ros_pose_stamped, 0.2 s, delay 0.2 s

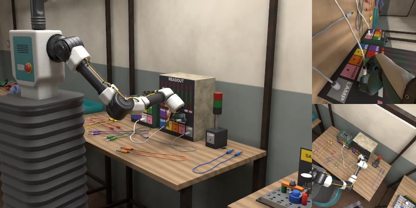R 546 -427 950, 78 -19 -60, 24 97 0, 13, tips 17 27 107, 17 67 108, 6 43 75, -10 40 69, -21 39 61. Base. Camera -1028 -1399 1435, 79 57 -21, 59 -81 0
pose: {position: {x: 0.5461, y: -0.4270, z: 0.9503}, orientation: {x: 0.108, y: 0.887, z: -0.053, w: 0.446}}
gripper: {position: 0.0128}
thumb: {thumb_x: 0.0170, thumb_y: 0.0275, thumb_z: 0.1066}
index: {index_x: 0.0173, index_y: 0.0672, index_z: 0.1080}
middle: {middle_x: 0.0057, middle_y: 0.0433, middle_z: 0.0746}
ring: {ring_x: -0.0101, ring_y: 0.0399, ring_z: 0.0685}
little: {little_x: -0.0213, little_y: 0.0389, little_z: 0.0609}
base: {forward: 0.0000, left: 0.0000, turn_left: 0.000}

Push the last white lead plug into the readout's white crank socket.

pose: {position: {x: 0.5248, y: -0.4269, z: 0.9497}, orientation: {x: 0.109, y: 0.890, z: -0.053, w: 0.439}}
gripper: {position: 0.0125}
thumb: {thumb_x: 0.0170, thumb_y: 0.0279, thumb_z: 0.1066}
index: {index_x: 0.0167, index_y: 0.0670, index_z: 0.1073}
middle: {middle_x: 0.0056, middle_y: 0.0436, middle_z: 0.0749}
ring: {ring_x: -0.0101, ring_y: 0.0400, ring_z: 0.0671}
little: {little_x: -0.0213, little_y: 0.0388, little_z: 0.0609}
base: {forward: 0.0001, left: 0.0000, turn_left: 0.000}
